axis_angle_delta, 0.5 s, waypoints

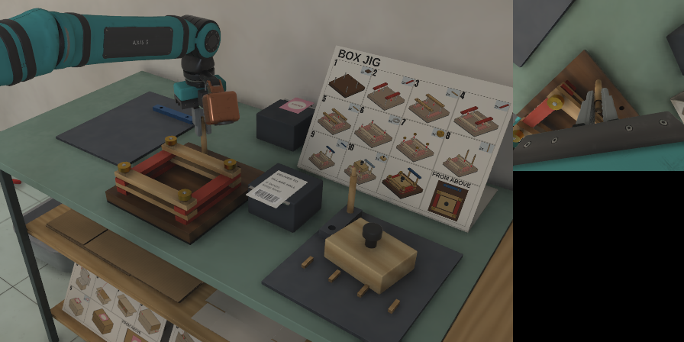R 717 -98 100, 0 0 -100, 81 -58 0, 13. Base. Camera -252 -759 730, 74 40 -54, 47 -88 -1

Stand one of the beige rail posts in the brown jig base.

position: 0.1 0.0 -0.1; gripper: 2.8
base: 0.0 0.0 0.0
